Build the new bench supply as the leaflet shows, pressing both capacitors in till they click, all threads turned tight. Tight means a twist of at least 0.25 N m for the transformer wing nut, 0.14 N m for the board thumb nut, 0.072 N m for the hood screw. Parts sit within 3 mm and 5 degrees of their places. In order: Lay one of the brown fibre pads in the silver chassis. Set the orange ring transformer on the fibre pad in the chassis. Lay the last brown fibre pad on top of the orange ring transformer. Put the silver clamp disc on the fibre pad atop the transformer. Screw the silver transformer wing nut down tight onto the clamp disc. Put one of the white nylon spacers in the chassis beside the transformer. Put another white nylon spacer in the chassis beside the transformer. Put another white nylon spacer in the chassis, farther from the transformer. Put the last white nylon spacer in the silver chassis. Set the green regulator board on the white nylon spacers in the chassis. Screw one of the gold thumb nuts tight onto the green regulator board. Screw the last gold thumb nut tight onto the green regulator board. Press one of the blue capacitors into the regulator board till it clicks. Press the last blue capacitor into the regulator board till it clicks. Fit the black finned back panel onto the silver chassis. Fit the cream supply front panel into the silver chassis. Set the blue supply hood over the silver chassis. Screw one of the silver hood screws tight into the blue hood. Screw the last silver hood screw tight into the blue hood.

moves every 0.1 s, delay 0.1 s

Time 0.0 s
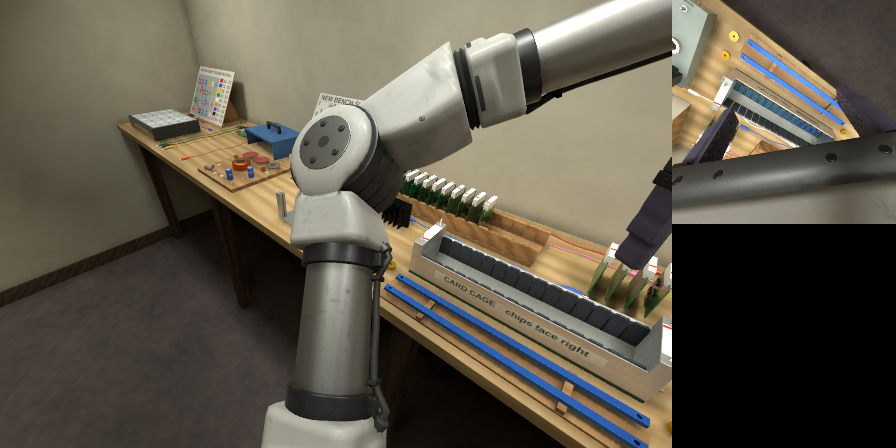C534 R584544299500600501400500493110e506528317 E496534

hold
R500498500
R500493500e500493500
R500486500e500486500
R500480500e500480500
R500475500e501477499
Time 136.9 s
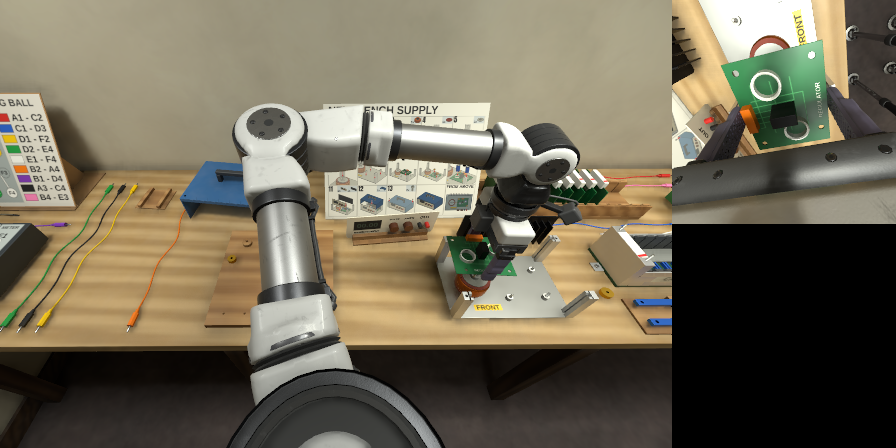C548 R576617333499600500495500400089e485555333 E500548

R548523505501498499500
R547525505
R544527504500498499500
R540529504
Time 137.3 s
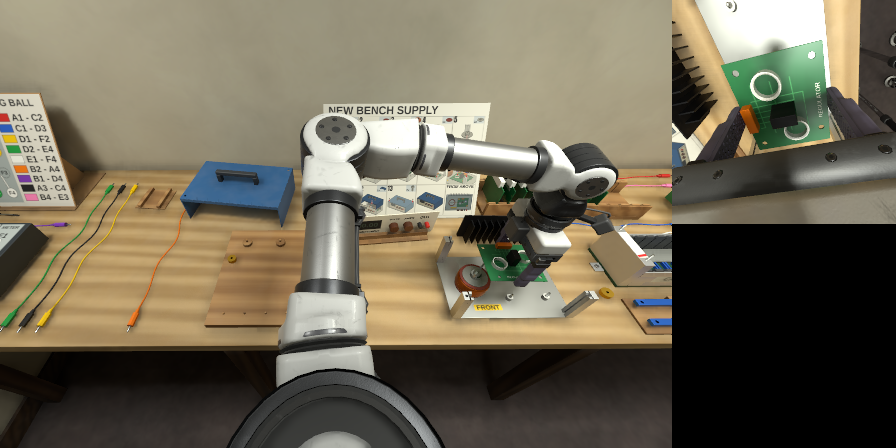C548 R595626335499600501497501400089e505560336 E500548

R530530503500498500500
R519528502
R509520501
R502512501
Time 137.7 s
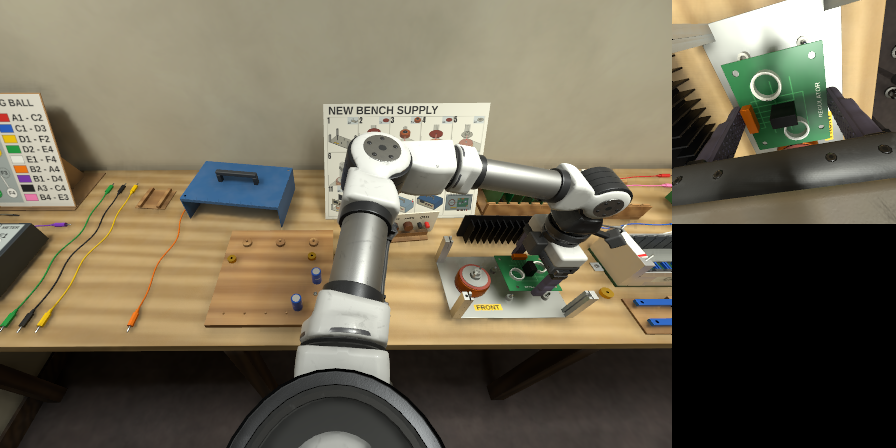C548 R608638336499600500500500400089e518567336 E500548

R500505500
hold
hold
hold
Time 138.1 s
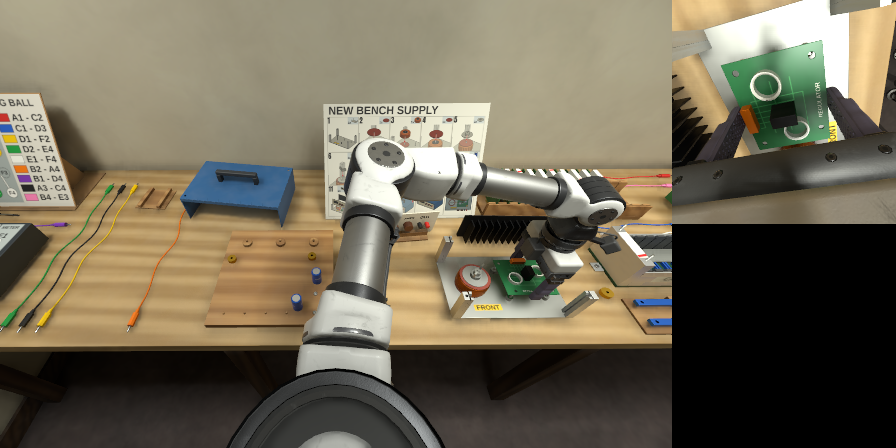C548 R608641336500600501500501400089e519569336 E500548

R500502500
R500504500
R500507500501499500500
R500509500
R500512500500500500500
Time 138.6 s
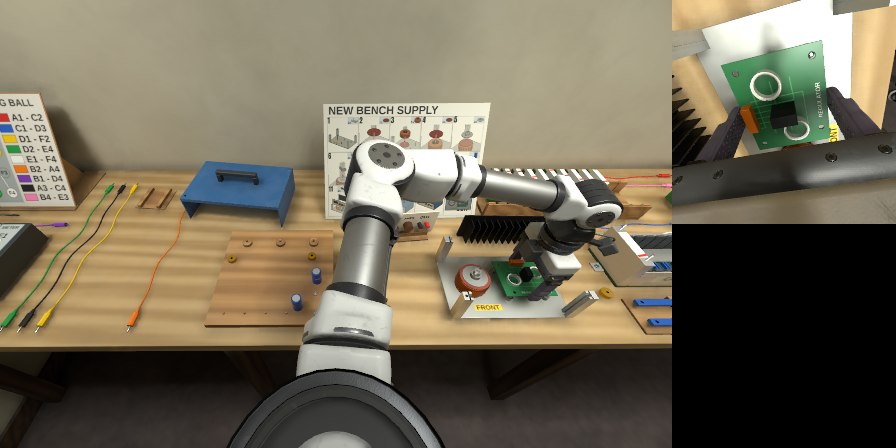C548 R608643336499600501500501400089e519570336 E500548

R500512500
R500508500
hold
hold
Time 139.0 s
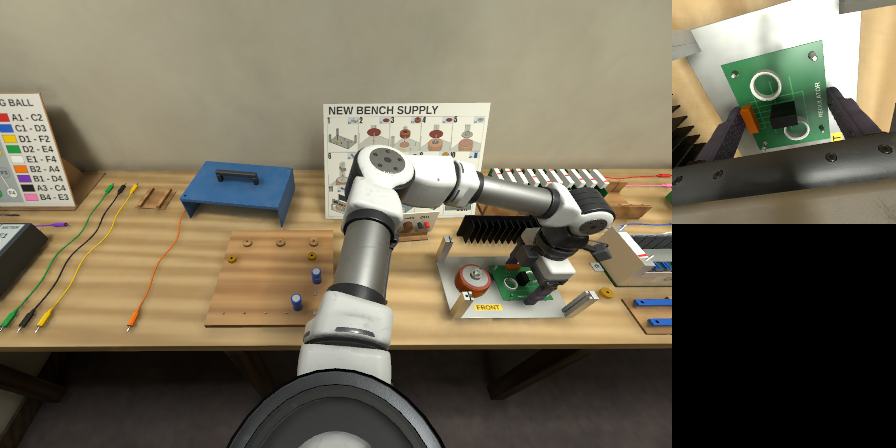C548 R608647336499600501500501400089e519572336 E500548

R500500500500500500510
R500500500500500500509
hold
hold
hold
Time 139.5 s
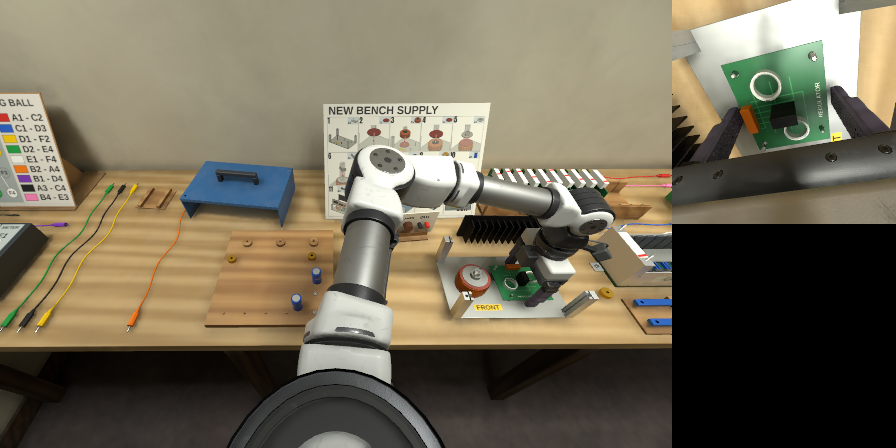C548 R608647336499600501500501400098e519572336 E500548

hold
R500494500
R500488500
R500480500
R498474500500499500500
R490465501500494500500
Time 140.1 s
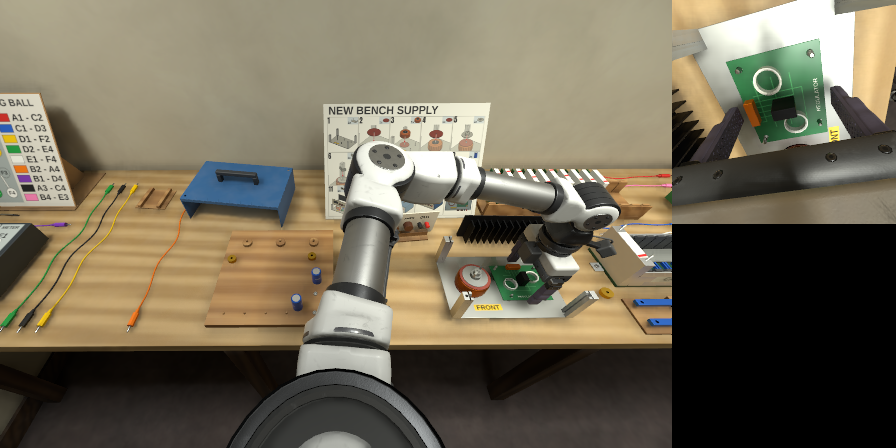C548 R608643336500600501500501400098e519570336 E500548

R479460503500488500500
R465464506500485500500
R455473507500485500460
R448483508500485500460e447489498
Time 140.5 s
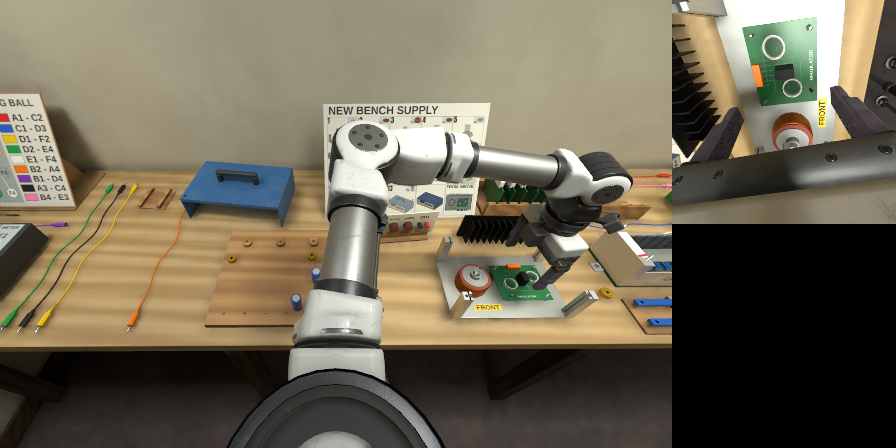C548 R601628337500600501513501401098e510561336 E500548

R446488508499485500460
R444493508499484500460
R444495508500484500460
R444498508500485501467
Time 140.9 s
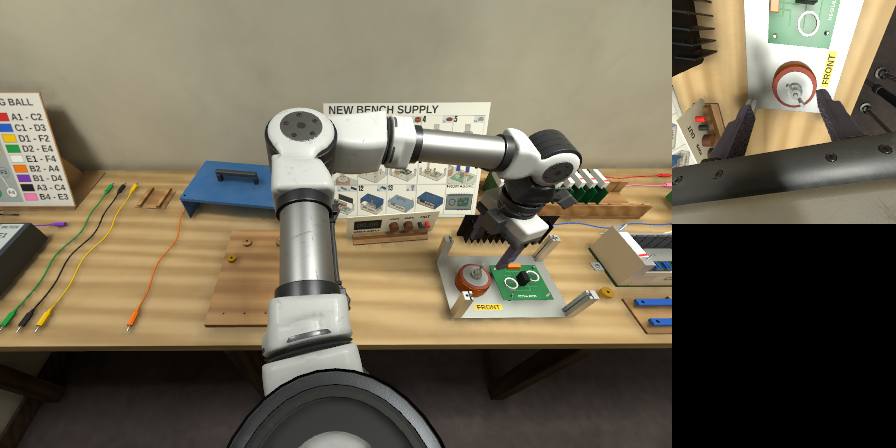C548 R579623340500600501534501406062e488557334 E500548

R445499509500485501500
R445501509499485501500
R445503508500485500500
R444504508500485500500
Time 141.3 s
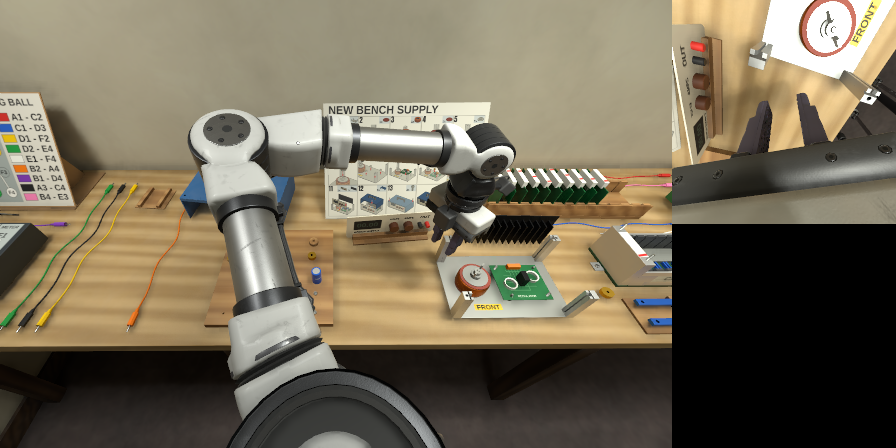C548 R557622344500600501554501416029e468554328 E500548

R444505508500484500500
R445506509499484501500
R445507508500485501500
R445508508500485500500
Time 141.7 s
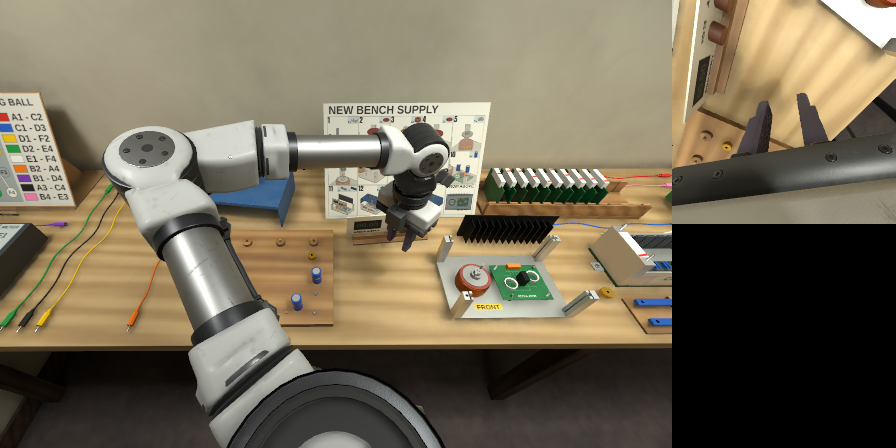C548 R532624348499600500573501431029e446554314 E500548

R445508508500485500500
R445510509500485500500e469508469
R446512509500485501500
R447515508500485501500
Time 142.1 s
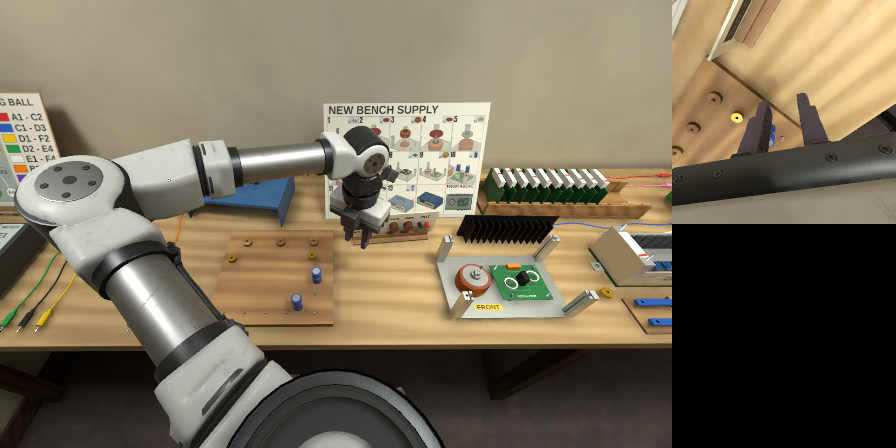C548 R512628351500600501584501446029e435556304 E500548

R450517507500485500500
R459519506500484500500
R472520504500485500500
R486517502500491501500
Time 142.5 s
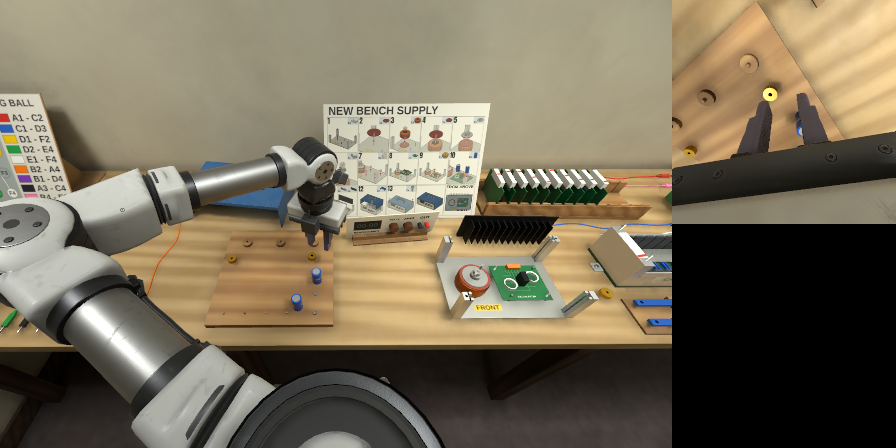C548 R492635354500600500594500465029e427560293 E500548

R496511501
hold
R500501500500500500500
R500500500
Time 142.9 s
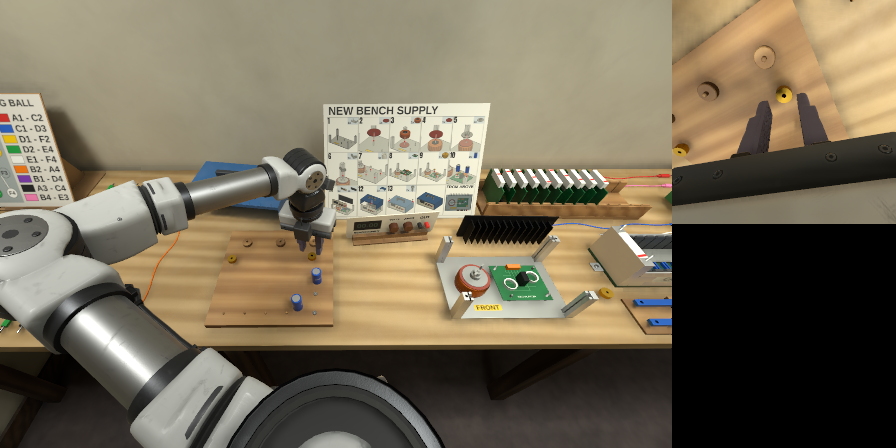C548 R489640354499600500596501473029e426562292 E500548

hold
hold
R501506500
R501511500
R501515500
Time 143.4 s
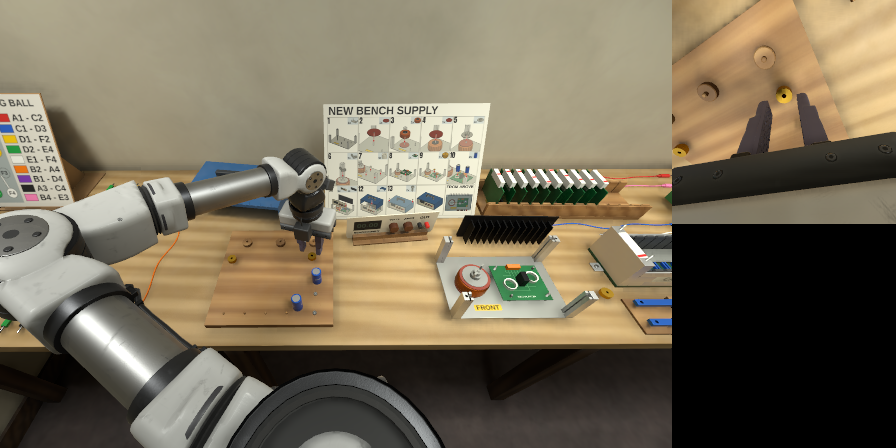C548 R489640355499600500596501473029e426562292 E500548

R500515500
R500512500
R500509500
hold
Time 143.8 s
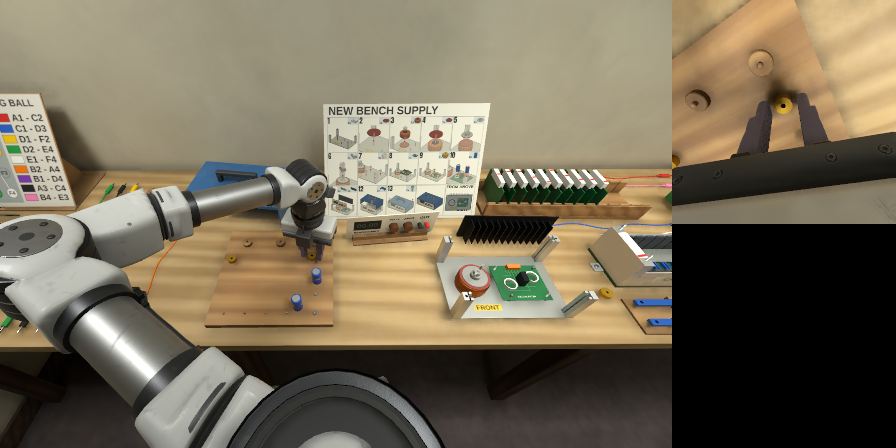C548 R489646354499600500596501473029e426565293 E500548

R500502500
hold
R500500500500500500471
hold
hold
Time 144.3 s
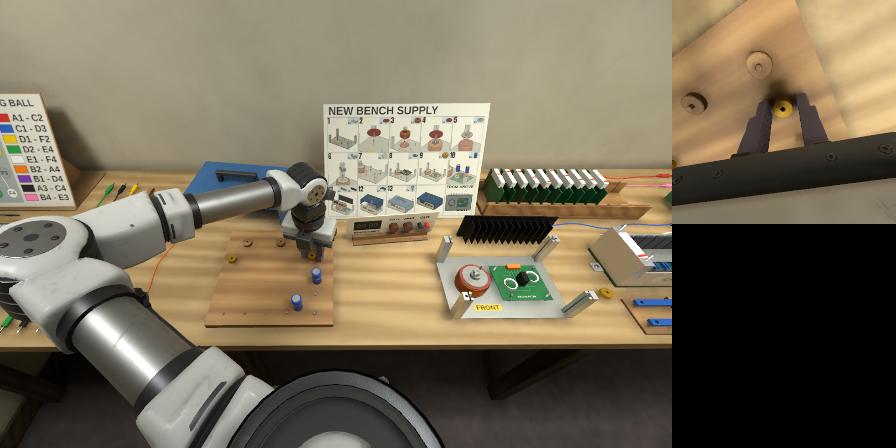C548 R489647354499600500596501473029e426566293 E500548

hold
hold
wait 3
R500495500
R501489500500499500500
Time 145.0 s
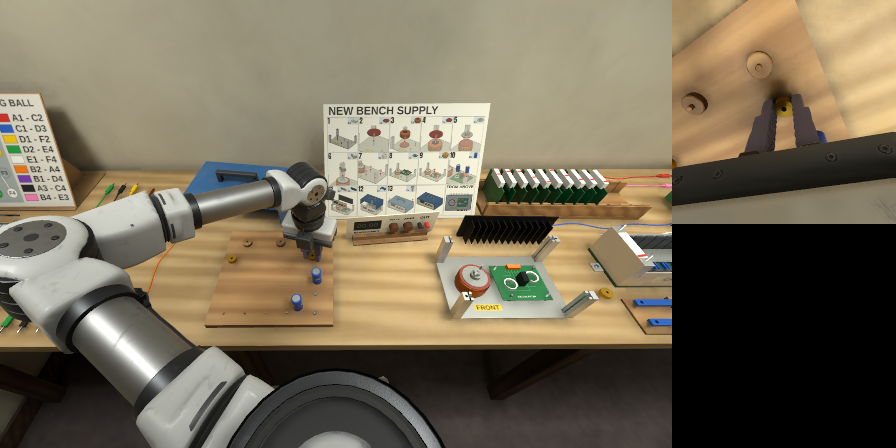C548 R489647354499600500596501473019e426565293 E500548

R511481499500494500500
R523476498500488500500
R538475497500485500500
R548477496500484500500
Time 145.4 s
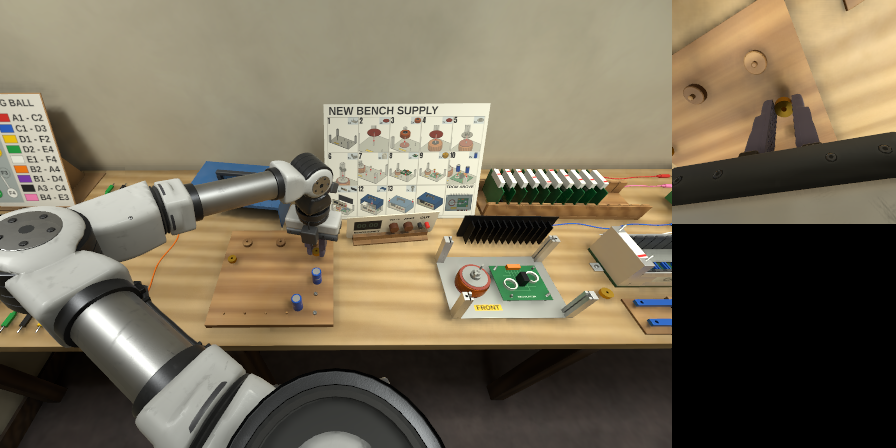C548 R493641354499600500598501480019e427562295 E500548

R554481495500485500500
R555483495500485500500
R555485496500484499500
R555486496500484499500e534495531
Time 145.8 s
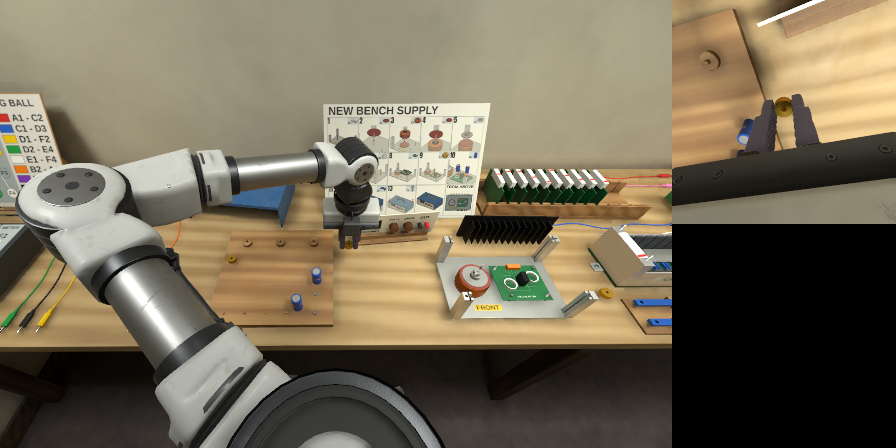C548 R514632352499600500600501502019e437556306 E500548

R556488495500484500500
R556489495500484500500
R556490495500484500500
R556491495500484499500
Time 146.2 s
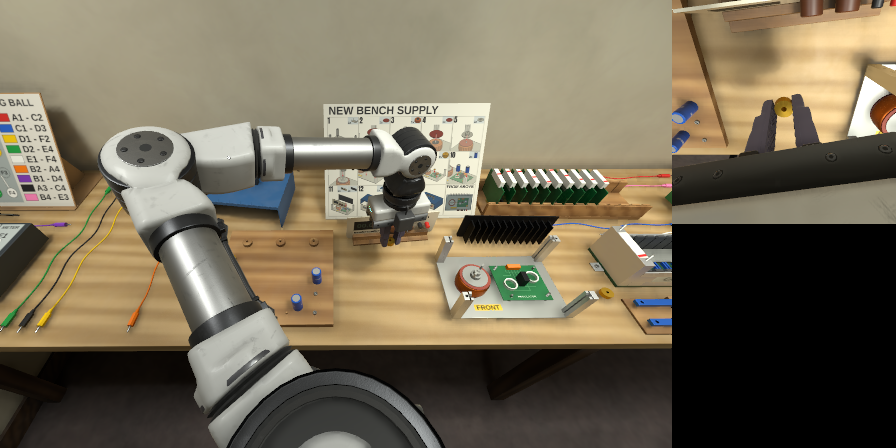C548 R536627350499600501597501524019e453553319 E500548

R557492495500485499500
R557494496500485500500
R557497495500484500500
R557499495501484500500
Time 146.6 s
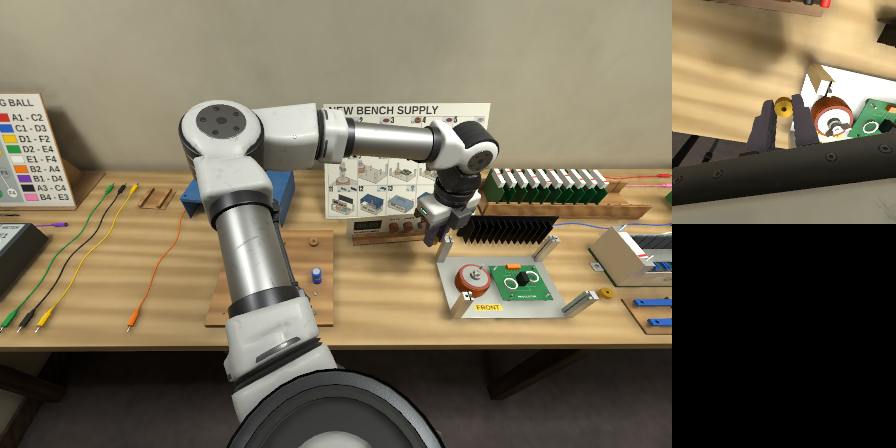C548 R559624348499600500590501545019e472551328 E500548

R557503495501484499500
R556507496500485499500
R553516496500485499500e551514509
R548523496500484500500
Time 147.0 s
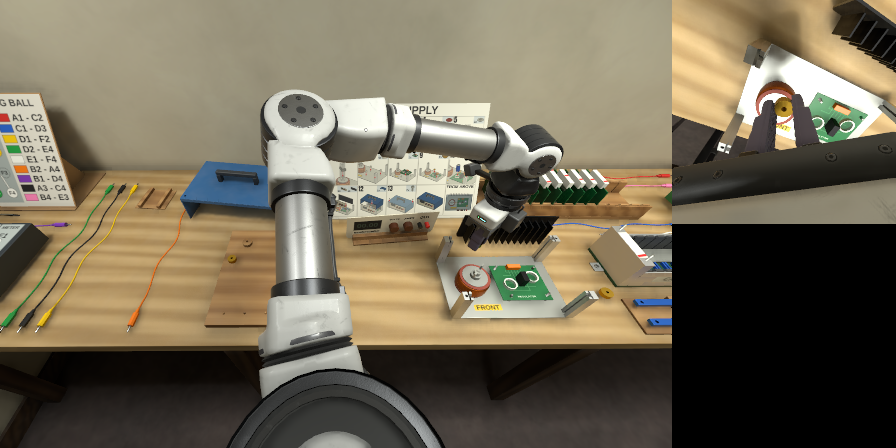C548 R582625346499600501577500563019e493551333 E500548

R534529497500484500500
R519530498501486500500
R507524500501491499500
R502514500
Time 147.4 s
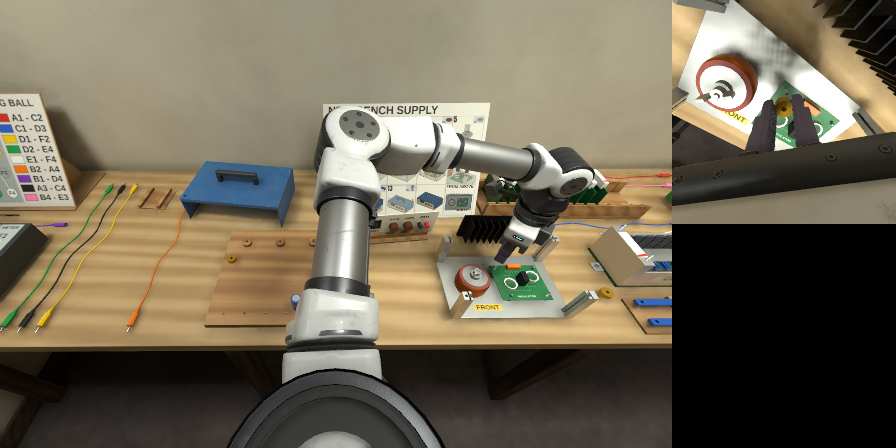C548 R596635345499600501562500578019e508557335 E500548

R500506500500499500500
hold
hold
hold
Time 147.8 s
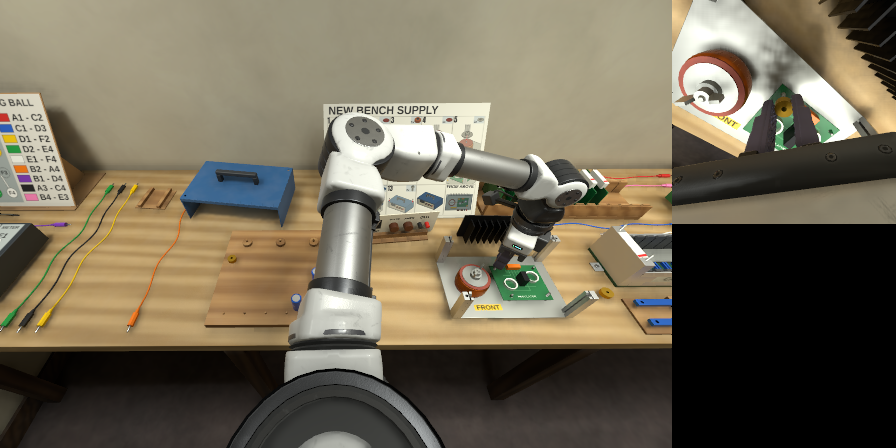C548 R597639345499600501559500581019e509559336 E500548

R499502500
R499504500
R499507500
R500509501
R500510500
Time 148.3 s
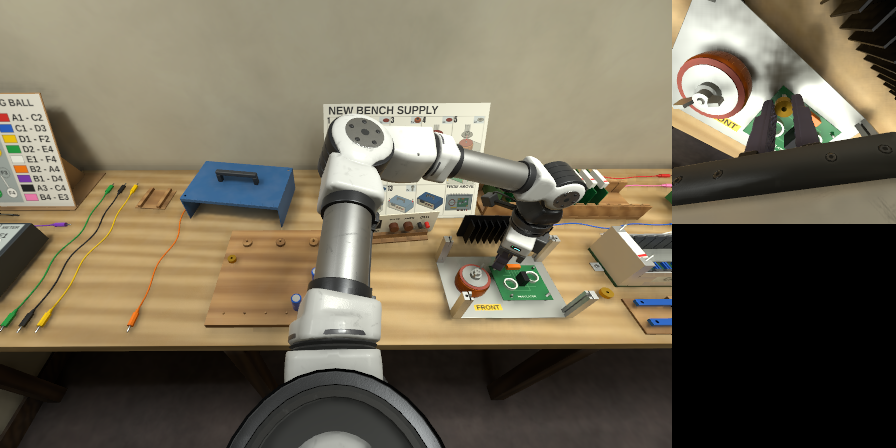C548 R597641345499600501559500580019e509560336 E500548

R500509500
R500506500
hold
hold
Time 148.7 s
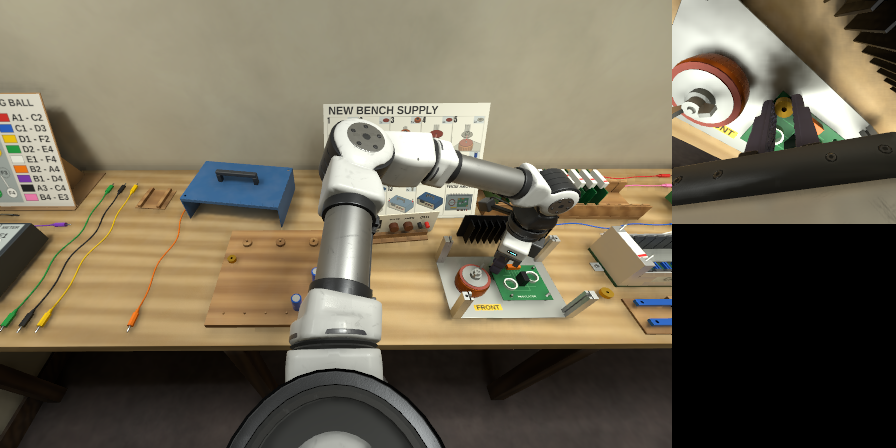C548 R597644345499600501559500580019e510562336 E500548

R500500500500523500500
R500500500499546500500
R500500500499559500500
R500500500500559500500
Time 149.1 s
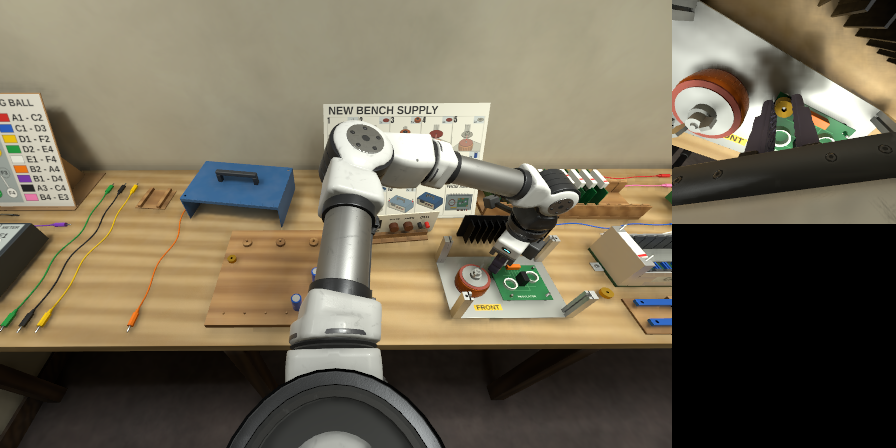C548 R597644345499600501580500560019e510563336 E500548

R500500500500559500500
R500500500500559500500
R500500500500559500500
R500500500500559500500
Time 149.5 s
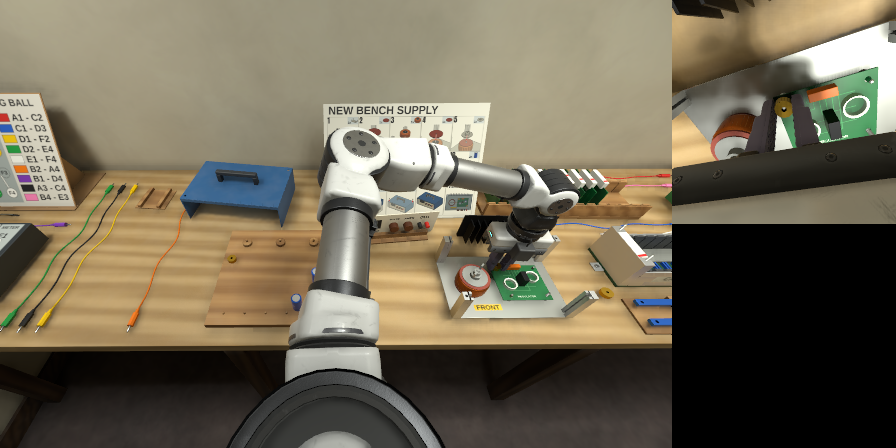C548 R597644345499600501598501482019e509565337 E500548

R500500500500560500500
R500500500500560500500
R499500500500560500500
R499500500500559500500
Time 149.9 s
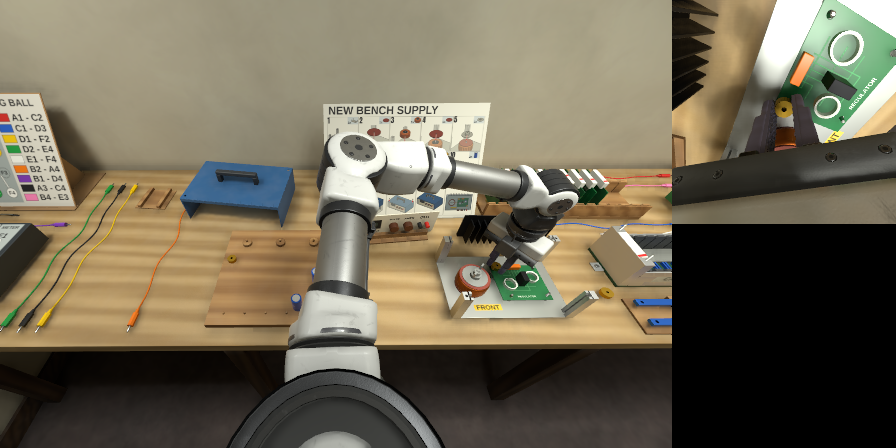C548 R597644345500600501553501415019e508567337 E500548

R499500500500559500500
R500500501500559501500
R500500501500560501500
R500500501500560500500
